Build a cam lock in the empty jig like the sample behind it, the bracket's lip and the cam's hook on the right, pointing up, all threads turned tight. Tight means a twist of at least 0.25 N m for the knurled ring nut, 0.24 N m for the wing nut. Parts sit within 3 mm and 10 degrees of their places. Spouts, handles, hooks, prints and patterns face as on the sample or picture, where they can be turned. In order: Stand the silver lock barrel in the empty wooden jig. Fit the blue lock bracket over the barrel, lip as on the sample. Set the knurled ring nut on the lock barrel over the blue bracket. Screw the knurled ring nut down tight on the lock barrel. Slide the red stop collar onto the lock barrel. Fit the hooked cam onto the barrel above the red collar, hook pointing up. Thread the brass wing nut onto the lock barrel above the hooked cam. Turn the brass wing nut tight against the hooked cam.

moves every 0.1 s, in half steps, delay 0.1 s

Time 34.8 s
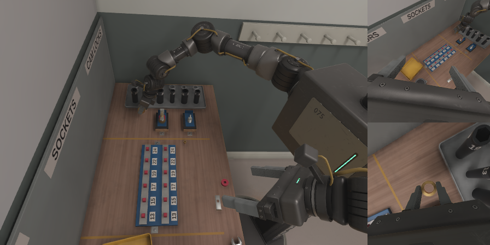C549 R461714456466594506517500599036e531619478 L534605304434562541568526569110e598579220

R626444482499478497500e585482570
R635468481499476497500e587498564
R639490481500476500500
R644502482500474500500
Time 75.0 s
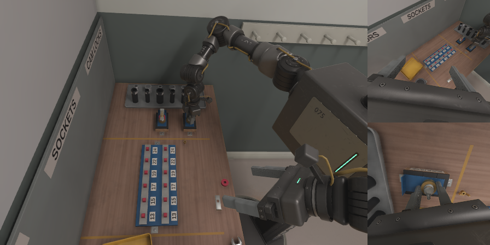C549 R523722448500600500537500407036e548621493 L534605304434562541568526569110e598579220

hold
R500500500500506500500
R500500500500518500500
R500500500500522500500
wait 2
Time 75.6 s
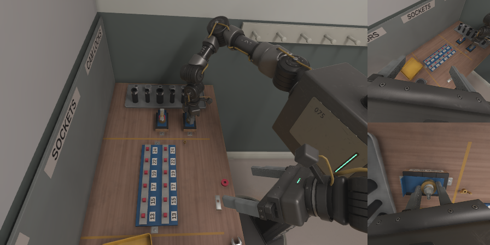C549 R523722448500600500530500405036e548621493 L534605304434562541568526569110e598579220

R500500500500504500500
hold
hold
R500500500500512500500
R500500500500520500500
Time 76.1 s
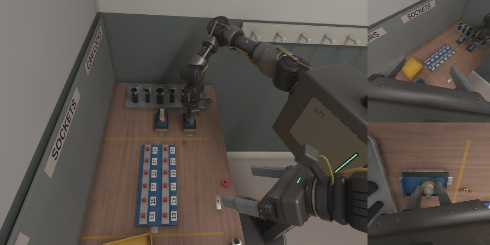C549 R523722448500600500528500404036e548621493 L534605304434562541568526569110e598579220

R500500500500520500500
hold
hold
hold
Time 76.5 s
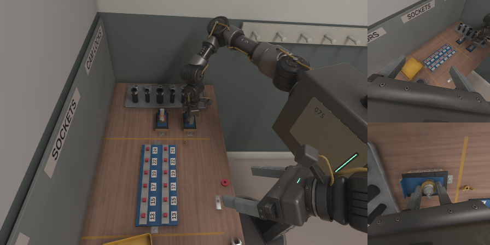C549 R523722448500600500521500402036e548621493 L534605304434562541568526569110e598579220

R500500500500506500516
hold
hold
hold
hold
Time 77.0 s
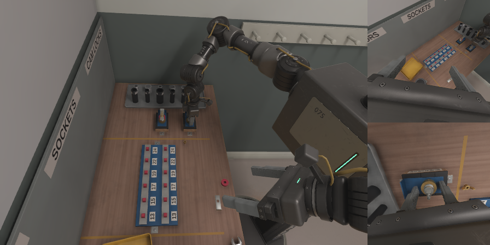C549 R523722448500600500519500402052e548621493 L534605304434562541568526569110e598579220

hold
R500484500
R501464498
R499434497500498500500
R500418493500496500500
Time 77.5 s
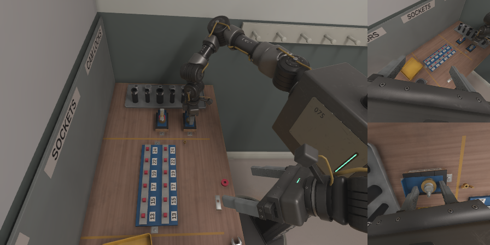C549 R523719448500600500518500402052e549620493 L534605304434562541568526569110e598579220

R494424472502484501500
R492450447503468502500e457486474
R486480412505446503500e417490441
R485500385507430504500e389488411
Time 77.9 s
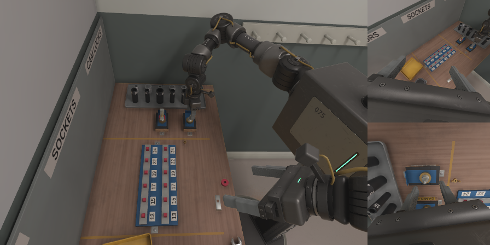C549 R522706443499600501528501404052e548617493 L535605304434562541568526569110e598579220

R491514367508418505500e373486381
R500518361511410505500e371486354
R515520360511404505500e380490333
R530520362512402503500e391488312
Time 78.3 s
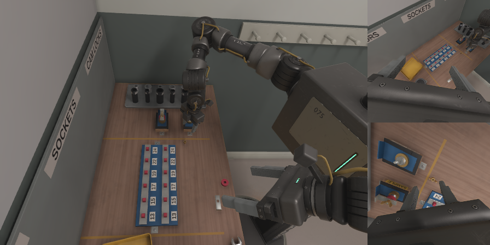C549 R520708420494600504570507429052e526615472 L534605304434563541568526569110e598579220

R546522368515402503500e411500293
R557520372516400501500e430496275
R573524381519400500500e458508257
R584522386520402499500e488504244
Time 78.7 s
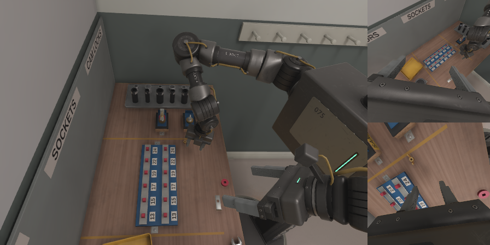C549 R527712395489599509598513486052e508614434 L534605304434562541568526569110e598579220

R597522396520404499500e520512243
R603520405521410497500e550508248
R607520420519418496500e578510271
R603518434519426496500
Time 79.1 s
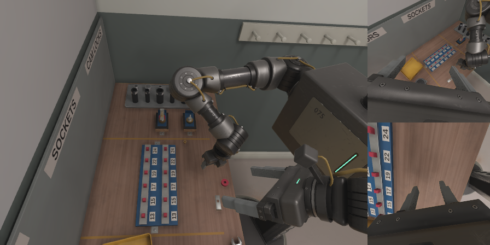C549 R544716375483598513587509548052e510615387 L534605303434562541568526569110e598579220

R584518452514444497500
R561522468511462498500
R533520483506478499500
R514518493
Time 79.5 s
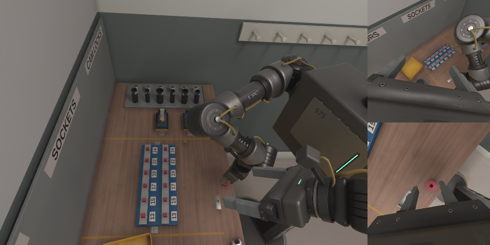C549 R560720365479597515562501578052e525620358 L535605303434562541568526569110e598579220

hold
hold
R500500500500500500500
hold
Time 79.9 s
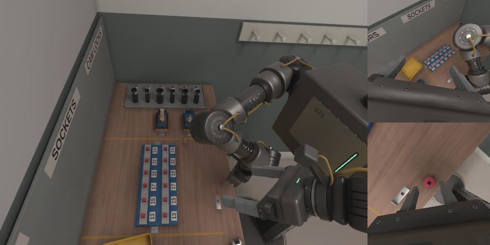C549 R562722364478596515558500581052e527623355 L534605304434562541568526569110e598579220

hold
R499512502
R496526502
R494538506
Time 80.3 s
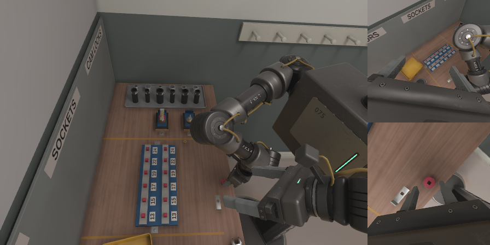C549 R562723364478596515558500581052e527623355 L534605303434562541568526569110e598579220

R494540506
R495534504
R498522503500498500500
R499510502
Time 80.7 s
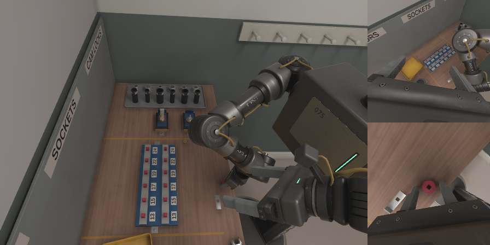C549 R561730365478596515558500581052e526630358 L534605303434562541568526569110e598579220

hold
hold
R499500502500500500460
R499500502500500500460
R500500500500500500460
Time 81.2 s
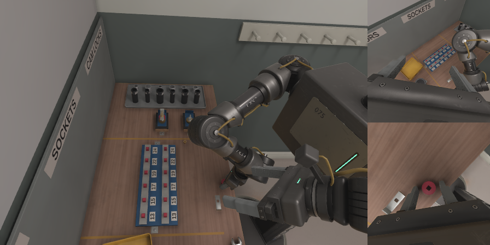C549 R561731365478596515558500582052e526631358 L534605303434562541568526569110e598579220

R500498500500500500460
R500498500500500500467
hold
R500500500
hold
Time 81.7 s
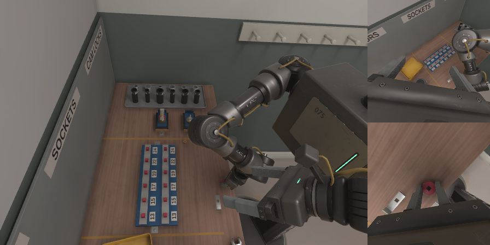C549 R561731365478596515558500582032e526631359 L534605303434562541568526569110e598579220

hold
R496484502
R487466508
R459448523
R428442541500502500500
R399448563
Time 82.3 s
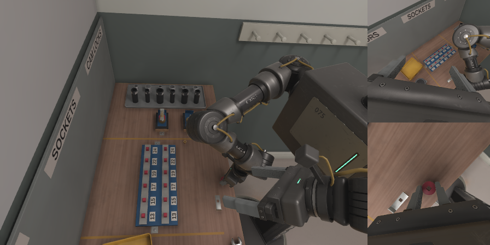C549 R558726367478596515558500582032e523626361 L534605303434562541568526569110e598579220

R388460580e426432657
R388470594500502500500e437440676
R398470601
R412468609500502500500e472460699
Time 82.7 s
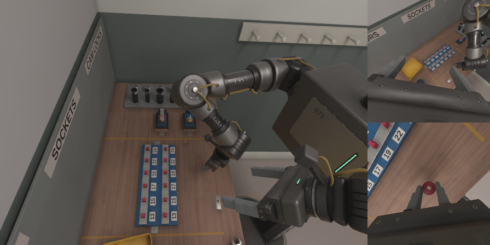C549 R538717380479596516559500581032e510613388 L534605304434562541568526569110e598579220

R425468618e494480718
R439468630500502500500e517482719
R452470639e540480713
R469470642501502503500
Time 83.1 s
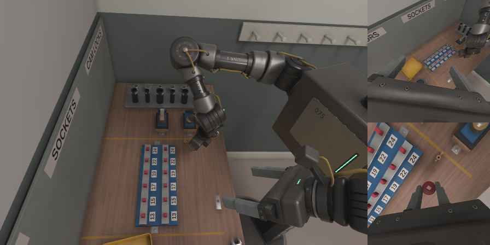C549 R523711402479597516559500580032e507607428 L534605303434562541568526569110e598579220

R485470643501502503500e588502708
R500472643
R511478641500502500500
R516494618
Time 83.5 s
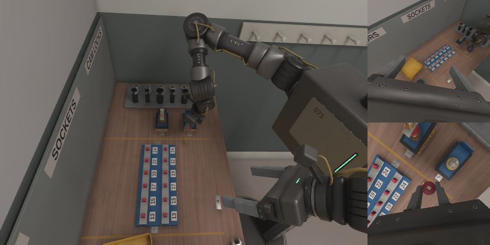C549 R519706428479596516560500580032e523606467 L534605304434562541568526569110e598579220

R517510590
R511518553
R504516527503502499500
Re507510504
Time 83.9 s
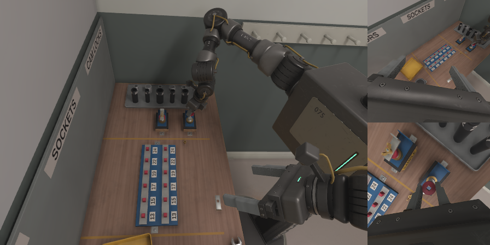C549 R522706447479597515561501579032e543611489 L535605304434562541568526569110e598579220

hold
hold
R502500501
hold
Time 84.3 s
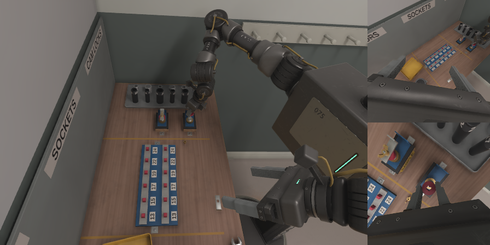C549 R522707448479596517561500579032e543613489 L534605303434562541568526569110e598579220

hold
R500514500
R500526500e500518500
R499530502
